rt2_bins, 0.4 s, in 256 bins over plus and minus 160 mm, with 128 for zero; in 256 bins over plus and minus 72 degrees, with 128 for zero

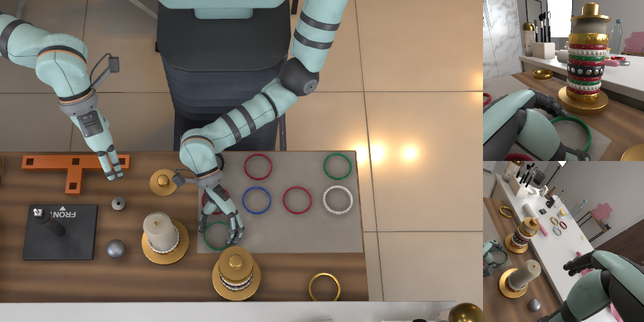R 444 -208 312, 0 0 -100, 94 34 0, 81, tips 13 -10 103, 18 89 104, 3 90 105. L 526 -22 14, 70 -25 -67, -41 -91 -8, 59, tips 14 -5 104, 17 -72 106, 4 -82 105. Base. Camera 848 33 1283, -37 0 -93, 1 100 0

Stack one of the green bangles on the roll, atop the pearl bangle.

0 128 128 128 128 128 128 0 128 128 128 128 128 128 128 128 128 129 128 146 127 128 127 112 127 133 128 128 125 128 128 126 128 128 128 128
